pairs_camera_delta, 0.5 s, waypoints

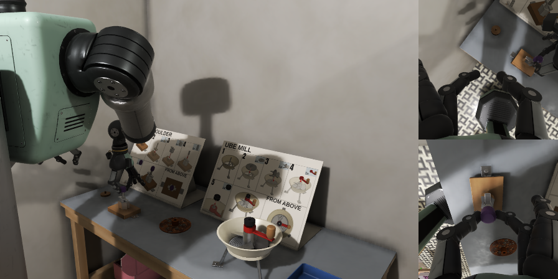R -337 190 1335, 0 97 26, 63 -20 75, 18, tips 0 -19 144, 23 78 145, 0 17 146, -23 84 143. L -521 80 1269, 8 71 70, 99 4 -15, 28, tips 0 24 145, 23 -103 129, 0 -22 147, -23 -102 129. Base. Camera 621, 0 -97 -25

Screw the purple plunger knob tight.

R: position x=+0 y=-1 z=+0 rotation rx=-0.1 ry=+0.7 rz=+0.1 grip=+1 thumb thumb_x=+0 thumb_y=-1 thumb_z=+0 index index_x=+0 index_y=+0 index_z=+0 middle middle_x=+0 middle_y=+1 middle_z=+0 ring ring_x=+0 ring_y=+1 ring_z=+0 | L: position x=+0 y=+0 z=+0 thumb thumb_x=+0 thumb_y=+0 thumb_z=+0 index index_x=+0 index_y=+0 index_z=+0 middle middle_x=+0 middle_y=+0 middle_z=+0 ring ring_x=+0 ring_y=+1 ring_z=+0 | base forward=+0 left=+0 turn_left=+0.0
